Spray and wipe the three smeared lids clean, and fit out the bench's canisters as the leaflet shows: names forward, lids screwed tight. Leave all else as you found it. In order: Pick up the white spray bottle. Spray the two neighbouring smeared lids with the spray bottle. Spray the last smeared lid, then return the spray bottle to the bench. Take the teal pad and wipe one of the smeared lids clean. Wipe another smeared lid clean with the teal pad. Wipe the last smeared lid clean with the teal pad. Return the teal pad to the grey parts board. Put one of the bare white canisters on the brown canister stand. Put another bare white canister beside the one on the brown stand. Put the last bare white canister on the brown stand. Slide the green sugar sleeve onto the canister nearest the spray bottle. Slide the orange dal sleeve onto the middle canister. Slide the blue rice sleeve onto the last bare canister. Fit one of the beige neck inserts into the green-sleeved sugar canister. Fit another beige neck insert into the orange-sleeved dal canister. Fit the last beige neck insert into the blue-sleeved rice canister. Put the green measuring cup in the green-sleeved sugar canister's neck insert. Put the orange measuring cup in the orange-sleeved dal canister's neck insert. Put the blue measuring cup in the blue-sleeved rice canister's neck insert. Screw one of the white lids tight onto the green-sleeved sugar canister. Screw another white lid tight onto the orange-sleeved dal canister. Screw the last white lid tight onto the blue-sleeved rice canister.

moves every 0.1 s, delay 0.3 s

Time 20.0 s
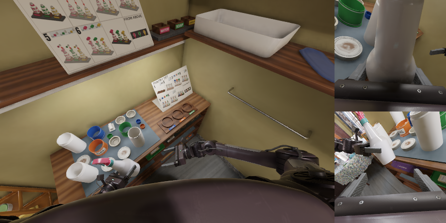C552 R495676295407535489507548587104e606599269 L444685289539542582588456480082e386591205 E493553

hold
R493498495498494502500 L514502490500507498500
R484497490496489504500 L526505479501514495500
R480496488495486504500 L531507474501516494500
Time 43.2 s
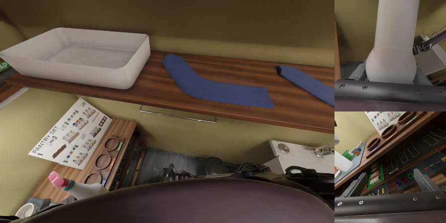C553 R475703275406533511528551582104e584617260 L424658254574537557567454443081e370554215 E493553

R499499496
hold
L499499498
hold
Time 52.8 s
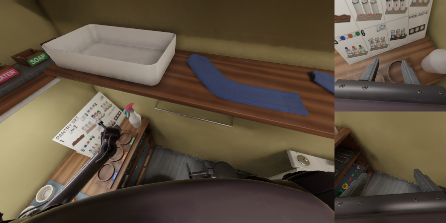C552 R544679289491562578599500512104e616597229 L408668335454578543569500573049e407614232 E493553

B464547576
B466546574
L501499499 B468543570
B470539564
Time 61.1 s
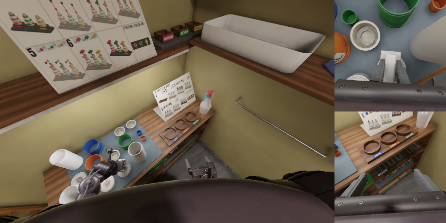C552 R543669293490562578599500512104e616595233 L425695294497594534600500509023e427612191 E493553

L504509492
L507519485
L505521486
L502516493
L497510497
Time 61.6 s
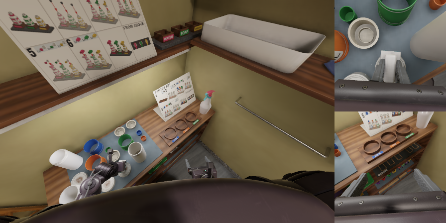C552 R543669293490562577599500512104e616595233 L427698292497594534600500509023e427612191 E493553

R500500500 L494505498
L495502495
L498502491
L504502491
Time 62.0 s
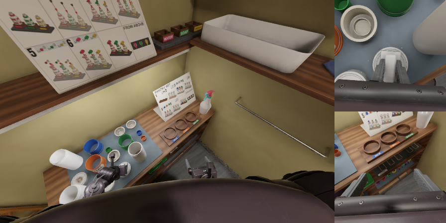C552 R543669293490562578599500512104e616595233 L426704290497594535600500509023e426612191 E493553

L508502494
L511502500
L510502505
L506502509
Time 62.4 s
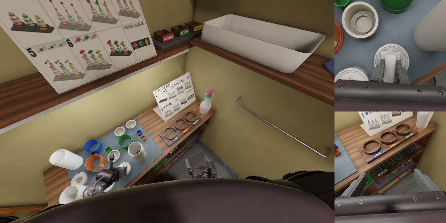C552 R543669293490562578599500512104e616595233 L427704287497594535600500509023e426610189 E493553

L502502510
L496502509
L491502507
L488502502
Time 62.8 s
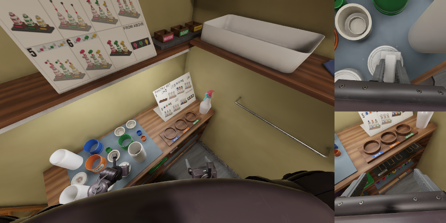C552 R542669293490562578599500512104e616595233 L430704290497594535600500509023e427612191 E493553

L488502497
L490502492
L494502489
L498502488
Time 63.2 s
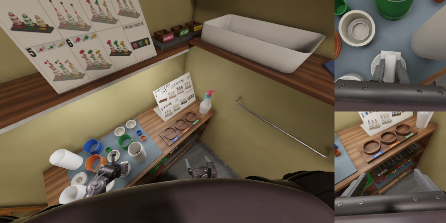C552 R543669293490562577599500512104e616595233 L427704292497594535600500509023e427613192 E493553

L503502489
L508502491
L511502495
L511502500
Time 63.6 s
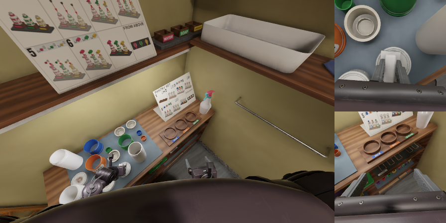C552 R543669293490562578599500512104e616595233 L425704289497594535600500509023e426611190 E493553

L509502504
L505502508
L501502510
L496502510
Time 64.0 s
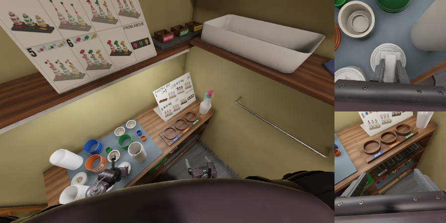C552 R543669293490562578599500512104e616595233 L429704288497594535600500509023e427611189 E493553

L492502507
L489502502
L488502497
L490502492
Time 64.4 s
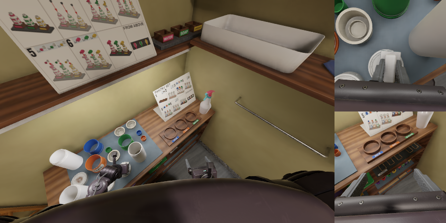C552 R542669293490562578599500512104e616595233 L429704292497594535600500509023e427613192 E493553

L494502489
L499502488
L503502488
L508502491
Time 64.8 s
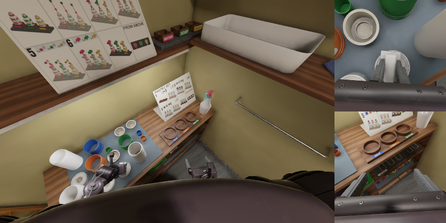C552 R543669293490562577599500512104e616595233 L425704291497594535600500509023e427612192 E493553

L511502495
L511502500
L509502505
L505502509
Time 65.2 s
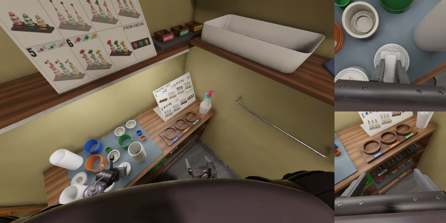C552 R543669293490562578599500512104e616595233 L427704287497594535600500509023e427610189 E493553

L501502510
L497502509
L492502507
L490502501
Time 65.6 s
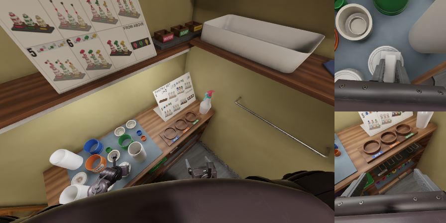C552 R543669293490562578599500512104e616595233 L430704290497594535600500509023e427612190 E493553

L491502495
L497502492
L502500491
L503490494
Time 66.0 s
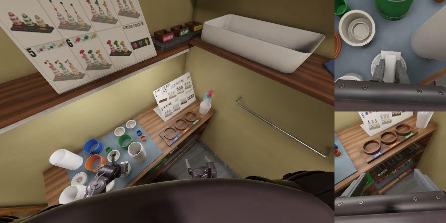C552 R543669293490562577599500512104e616595233 L427704292497594535600500509023e427613192 E493553

L500478498500497500500
L496476499500491500500
L492480499500485500500
L488484499500483500500
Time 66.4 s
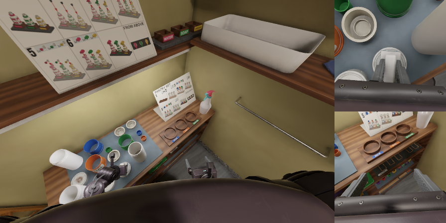C552 R543669293490562578599500512104e616595233 L427702290497594535600500509023e427611190 E493553

L484487498500482500500
L482491496500482500500
L481494495500483500500
L480497493500483500500
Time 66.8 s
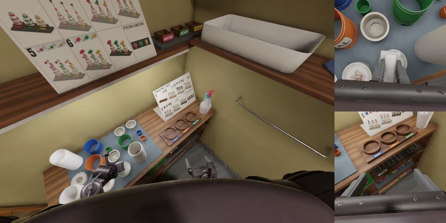C552 R543669293490562578599500512104e616595233 L423693289489594533595500531023e431610187 E493553

L481500491500482500500
L482502489500482500500
L483503488500483501500
L485505487500483501500
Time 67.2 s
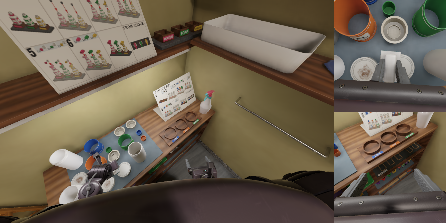C552 R543669293490562577599500512104e616595233 L415691287481594529583500555023e435611186 E493553

L486506486500483500500
L486507486500482500500
L487508485500482500500
L489509484500483500500
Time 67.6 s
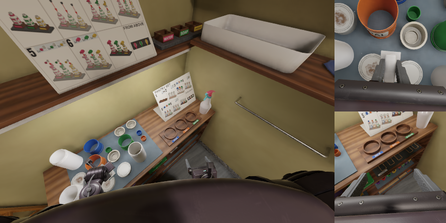C552 R543669293490562577599500512104e616595233 L408693282474594523566500575023e438611186 E493553

L491508486500485500500
L495504491500491500500
hold
hold
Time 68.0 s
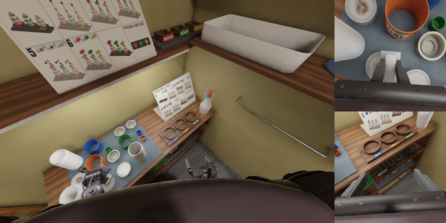C552 R543669293490562577599500512104e616595233 L403696275469594515544500590023e442612187 E493553

L500500500500500500500
L501501499
L503507491
L504514484e502495492
L504516486
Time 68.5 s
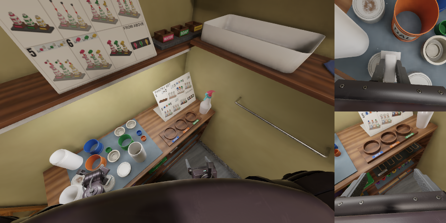C552 R543669293490562578599500512104e616595233 L402697274468594513539500592023e443612187 E493553

L501515493
L497510497
L493504498
L495502494
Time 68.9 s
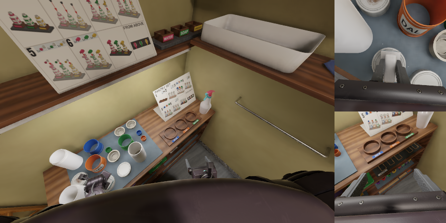C552 R543669293490562578599500512104e616595233 L403703269468594513539500592023e444611185 E493553

L499502491
L504502492
L509502495
L511502500
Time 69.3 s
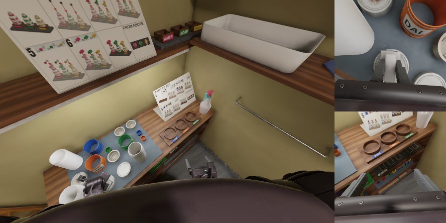C552 R542669293490562577599500512104e616595233 L401704268468594514539500592023e444611185 E493553

L509502505
L505502509
L501502511
L496502510
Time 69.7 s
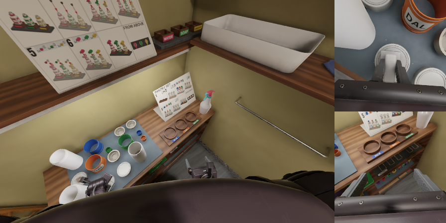C552 R543669293490562578599500512104e616595233 L405704267468594514539500592023e445610184 E493553

L491502507
L489502502
L489502497
L490502492
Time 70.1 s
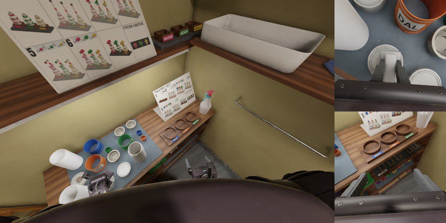C552 R542669293490562578599500512104e615595233 L405704271468594514539500592023e444612187 E493553

L493502489
L498502488
L503502488
L508502491
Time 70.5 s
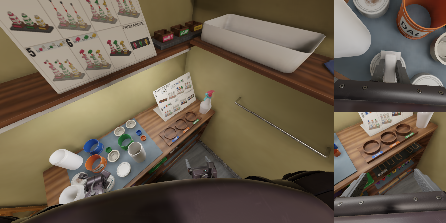C552 R542669293490562577599500512104e616595233 L401704270468594514539500592023e444612187 E493553

L511503495
L511502500
L509502504
L505502509
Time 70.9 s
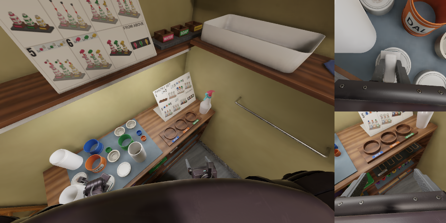C552 R543669293490562578599500512104e616595233 L403704267468594514539500592023e446610185 E493553

L500502510
L496502510
L492502508
L489502502
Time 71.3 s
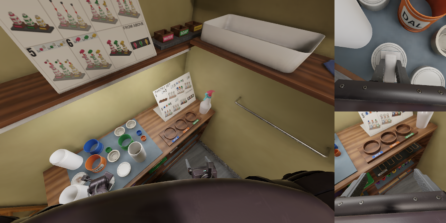C552 R542669293490562578599500512104e616595233 L406704269468594514539500592023e445611185 E493553

L488502497
L490502492
L493502489
L499502488e499495493
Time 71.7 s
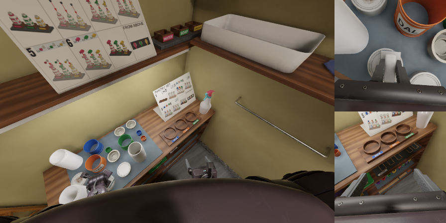C552 R542669293490562577599500512104e615595233 L402704272468594514539500592023e444612188 E493553

L503502488e499494493
L508502491e502495495
L511503495
L511502500
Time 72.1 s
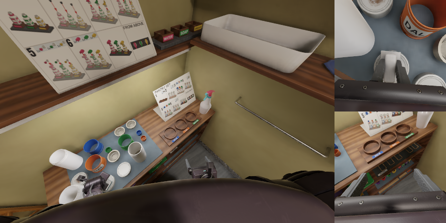C552 R543669293490562578599500512104e616595233 L401704268468594514539500592023e445611186 E493553

L509502505
L505502509
L501502510
L500502507
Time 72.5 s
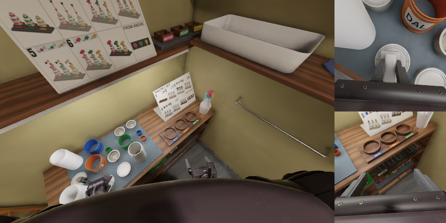C552 R542669293490562578599500512104e615595233 L405704267468594514539500592023e445610184 E493553

hold
hold
hold
L495502502
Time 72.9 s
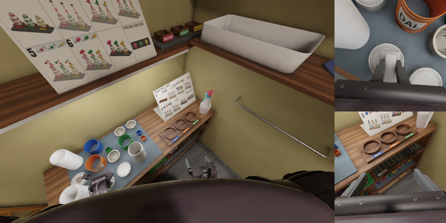C552 R542669293490562578599500512104e616595233 L406704270468594514539500592023e445611187 E493553

L491502504
L490502501
L492502496
L496503492
L502500492
